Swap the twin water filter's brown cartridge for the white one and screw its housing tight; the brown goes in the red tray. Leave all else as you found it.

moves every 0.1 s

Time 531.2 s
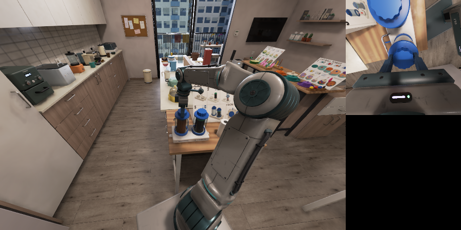C540 R518607387500600500503500400054e556533309

R498499500500439499490
R497498499500439499490e529520515
R499497500500439500500
R500497501499440500490
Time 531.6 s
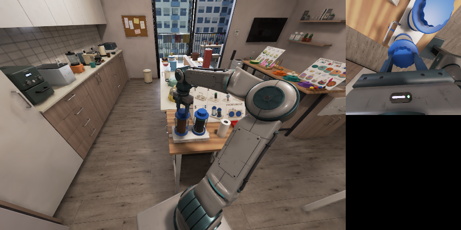C540 R517607387500600500575500434055e568541314

R500496501500440500490
R500496502500440500490
R500495502499440500490
R500495501499452499490
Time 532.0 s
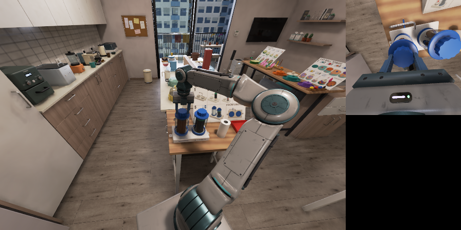C540 R517606387500600500599500510053e577551321

R499496501500474499490
R500496499500490499490
R500497499500495499490
R500497499499495499490
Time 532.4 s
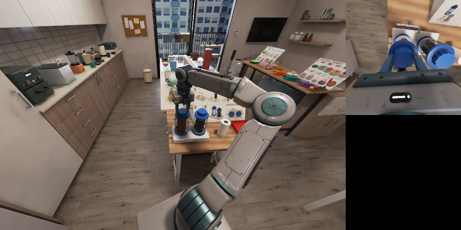C540 R517606387500600501595500530054e578553323

R500498499
hold
hold
R500487499e500499499
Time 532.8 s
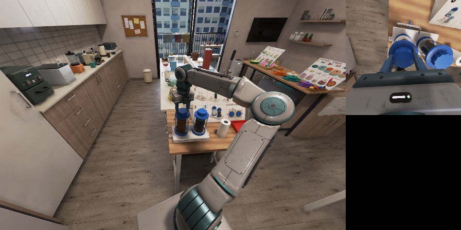C540 R517605387500600500594500533054e578553323

R500473500
R500461500
R500456499
R500455499
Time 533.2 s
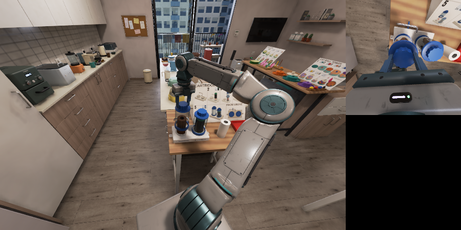C540 R517591387500600500594500533054e575550322

R499457499
R499465500
R500475502
R498484508
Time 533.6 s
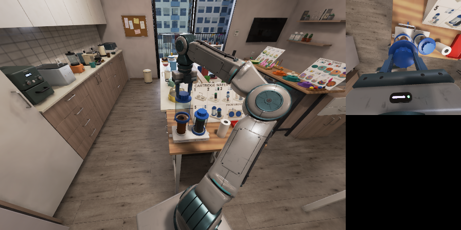C540 R517576387500600500594500533054e569546322

R496491517500501500500
R493496531
R491501543
R491510549e474520540
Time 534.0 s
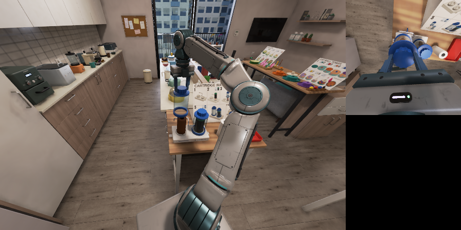C540 R514574399500600499595500532054e560548331

R492519550501501501500
R495529546
R497537540
R498545532
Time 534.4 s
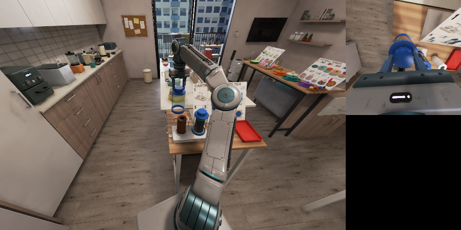C540 R512585418500600500595500532054e552558346

R499549525
R499551517e510523513
R500549510e514522510
R500539505
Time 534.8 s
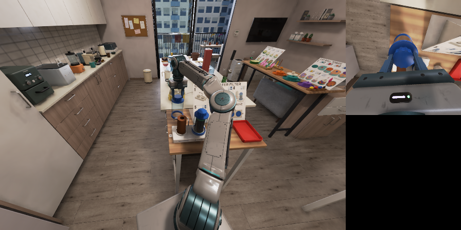C540 R511607426500600500595500532054e555567351

R501526502
R500513500
hold
hold
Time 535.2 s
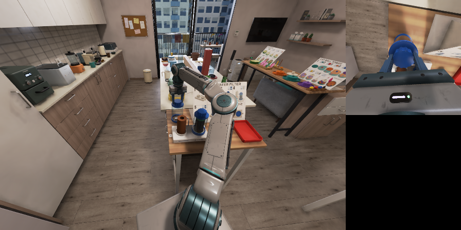C540 R511614426500600500595500532054e558569352

hold
hold
R500504500
R500508499
R500509500
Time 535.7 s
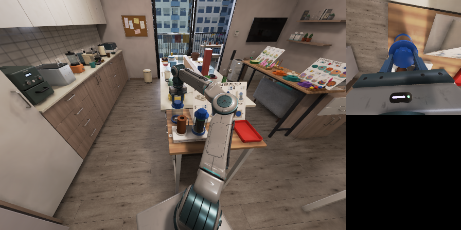C540 R511616426500600500595500532054e558570352

R500508500500500500524
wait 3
R500500500
hold
hold
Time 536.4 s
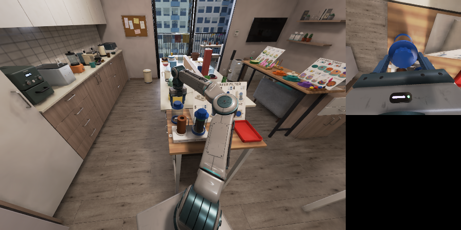C540 R511618426500600500595500532078e559571352

R500488500
R500476499501501500500
R498475496507503500500
R497484492513505500503e517482480
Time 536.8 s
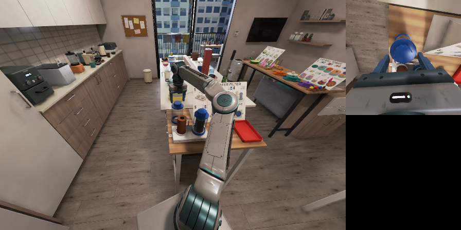C540 R511611426500600504595499530078e558567350

R497491485516506500500
R496495479517506501500
R495497474518506501500
R496499471518506501500
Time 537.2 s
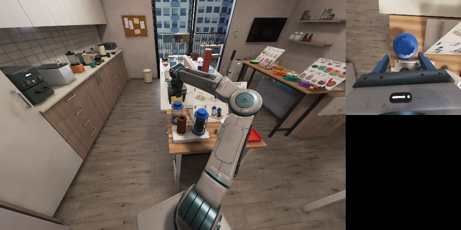C540 R510608418501596528598493520081e569557336

R498501470518506502500
R501502469518505503503e517479455
R504502468518505503500e515481454
R506503468517505503500e512482453
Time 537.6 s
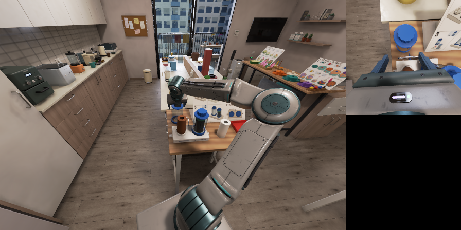C540 R510609405501585553599493509084e576547317

R509504467517505503500e510485452
R512505466517505504500e512490453
R513506469516504504500
R512506475514503503503
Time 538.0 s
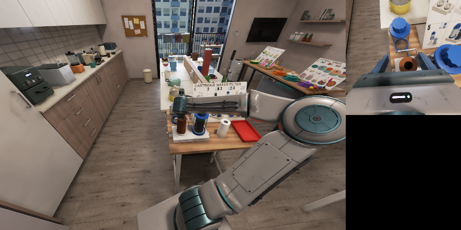C540 R515610392502569572600497501084e580542298

R508505484510502503500
R505503492506501502500
R502502498503501501500
R500501500502501500500
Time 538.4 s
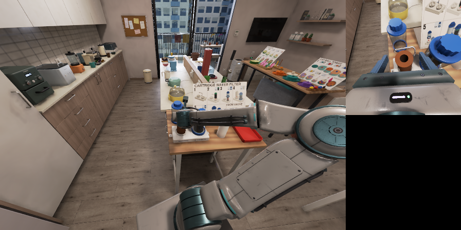C540 R517612387501561579600500498087e584544293

hold
hold
hold
R500513505
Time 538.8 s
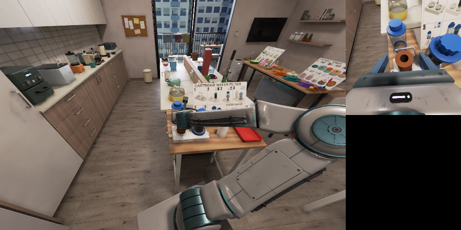C540 R517612387502560580600500498087e584544293

R501525510
R501531513
R501530512500500501500
R500525509
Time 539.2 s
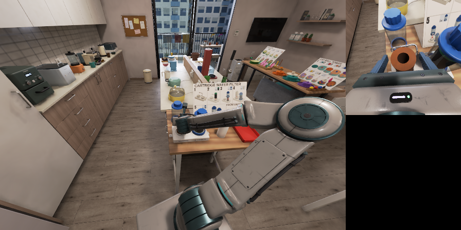C540 R518625392502560580600500498087e583546303

R500518507
R500508503
hold
R500500499
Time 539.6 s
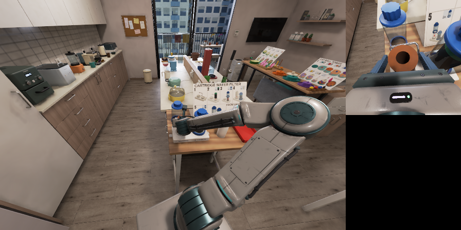C540 R518628393502560580600500498087e583548308

R500500500500500500460
R500500500500500500460
R500500500500500500460
R500500500500500500490
R500500500500500500490
R500500500500500500490
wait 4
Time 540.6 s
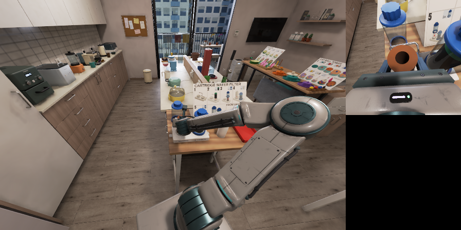C540 R518628393502560580600500498057e583548308

R500487500
R500472500e496488478
R501459499500501500500e494484469
R502452499499502500500e494485467
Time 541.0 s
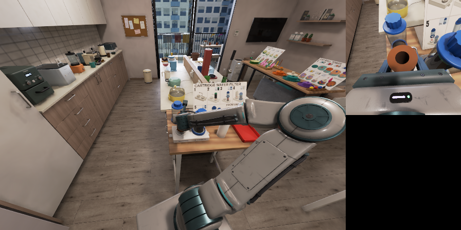C540 R518618393502560580600500497057e581544300

R506446499499503500500e497489467
R510444498499504500500e503495471
R518446496499505500500e508502475
R525449495498506500500
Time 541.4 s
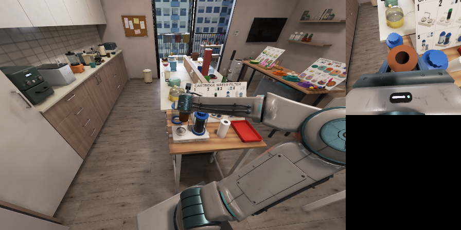C540 R522595392506562578600501492057e582542288

R535455493498507500500
R543462492499509500500
R550473491499510500500
R555483491498510500500
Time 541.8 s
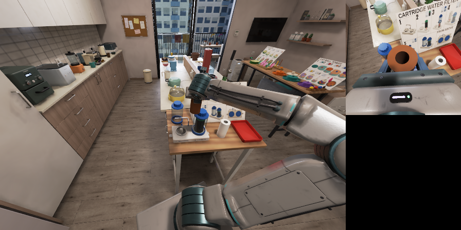C540 R539579389514564575598501481057e588546278

R559492492498510500500
R560500494499510500500
R559507496499511500500
R558512497499511500500
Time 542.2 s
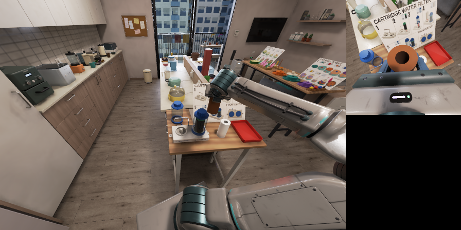C540 R564579386525566571594500467057e594552270

R558516499500510499500
R557519501500510499500
R555522503500510499500
R553524504501509499500
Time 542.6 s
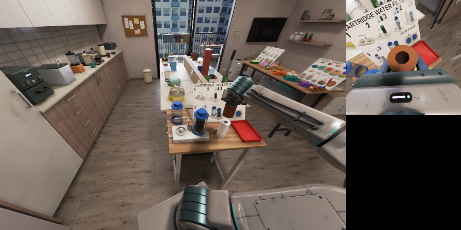C540 R588587387535566566589499454057e598556265

R551526505501509499500
R550528507501509500500
R548530509501509499500
R547531509502508499500e513516509
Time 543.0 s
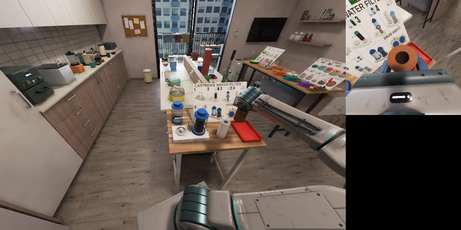C540 R609599390544565562582499443057e602561266

R546534509502508499500e515520511
R544536510502508499500e515522514
R539538511502508499500e515522515
R533538510503508499500e514522515
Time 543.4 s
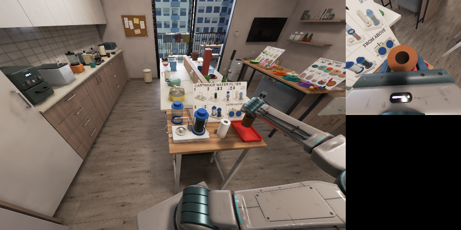C540 R628614393552563558575499433057e608570272

R523533506503507498500e511519513
R512525503502505498500e508515509
R503513502
R500504501500501500500
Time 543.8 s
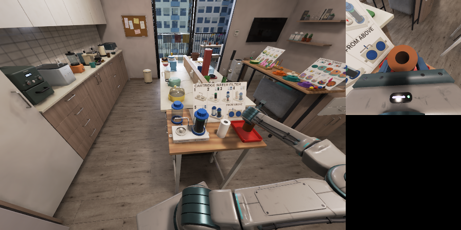C540 R634626395558560555569500428057e612576276

hold
R499499500
R500501500
R500510500
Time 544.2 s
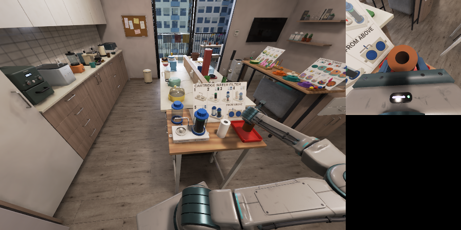C540 R634626395558560555569500428057e611576276

R501519500
R501522501
R500518501e506514501
R500514500e505512501
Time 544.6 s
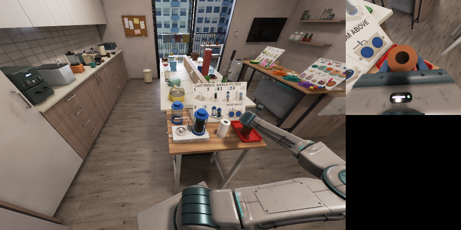C540 R635634395558560555569500428057e613580277

R500511500500500500529
R500506500
hold
R500500499
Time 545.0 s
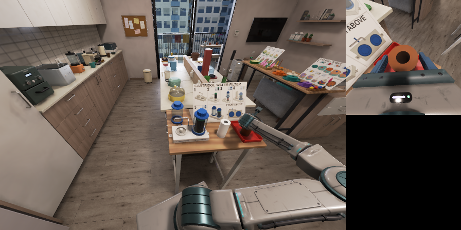C540 R635637396558560555569500428086e614582277

hold
hold
R500500500
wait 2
R497489497
R493477494
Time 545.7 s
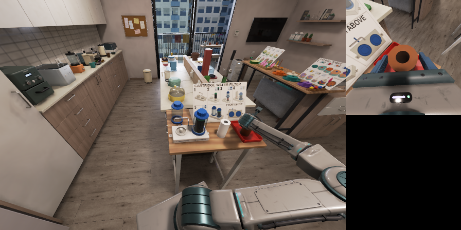C540 R634636395558561555569500428086e614581277

R489472492500499500500e492483490
R486474493500498500500e493486489
R477477494500497500500e492484491
R465479495500495500500e490482493
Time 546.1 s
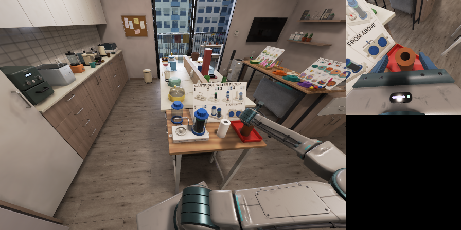C540 R628624392556560557571500430086e610574273

R454484496499494500500e491483494
R448489496499493501500e491485498
R445492495499492501500e492487499
R446496494500492500500e493489501
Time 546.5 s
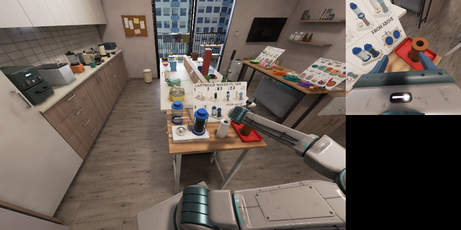C540 R607618390550561561578500437086e607567271

R451499494500493500500e495491503
R458502495500494500500e496494504
R470503497500495500500e498497503
R481503498500496500500e500499502
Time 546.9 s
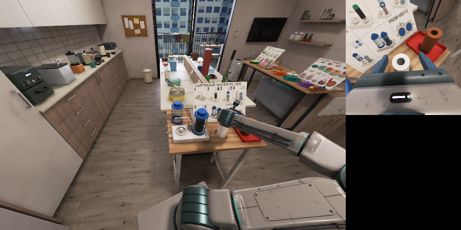C540 R590618387545561566583500444086e605564273

R491502499500497500500
R496502500
R499502500
R499501500
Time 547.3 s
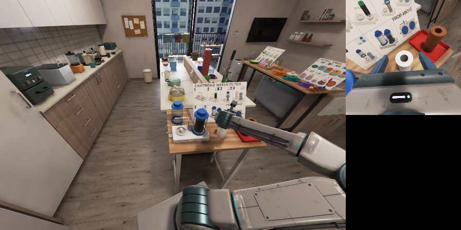C540 R587619387543561567584500446086e605565273

hold
hold
R502509503
R505519506
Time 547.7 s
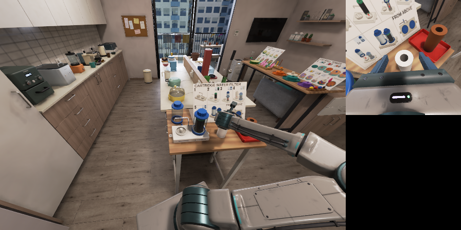C540 R588622388543561567584500446086e605565274

R507527510
R507529511e513521515
R506526509
R505521507500500501500
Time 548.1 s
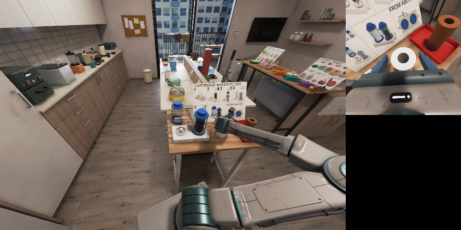C540 R590633392543561567584500446086e609572279

R503515505
R502512504
R502507502
hold
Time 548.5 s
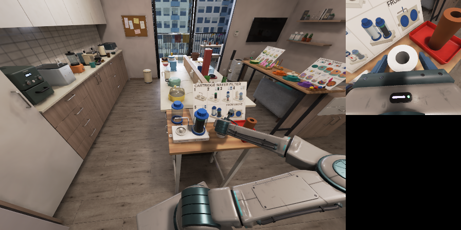C540 R591638393542561567584500446086e611576282

hold
R499500500501500500460
R500500500500500500460
R500500500500500500460
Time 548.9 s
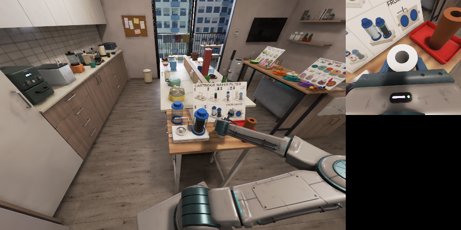C540 R591638393542561567584500446054e611576282

R500499500500500500490
R500499500500500500490
R500499500500500500490
hold
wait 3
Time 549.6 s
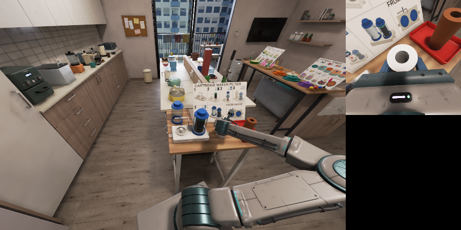C540 R591638393542561567584500446054e611576282

R499487500500499500500e497494496
R498473501e493485492
R495460504499497500500e488477491
R491454508499496500500e485474494
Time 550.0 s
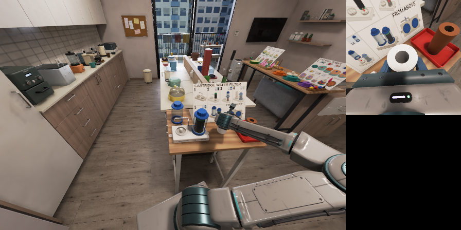C540 R590625395540561568586500449054e608570279

R486451514499495500500e484475501
R482452519499495500500e485478508
R477455523499494500500e485481516
R473457525499494501500e486484521
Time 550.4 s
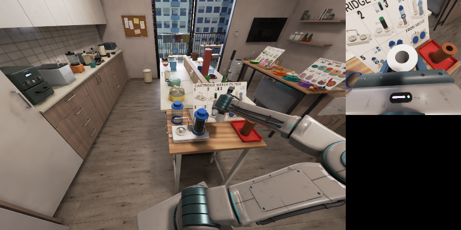C540 R582606403535563570590500456054e602561282

R469461525499494501500e486486524
R465464525499493500500e486488526
R461467524500492500500e486489526
R457470521500491500500e486491525
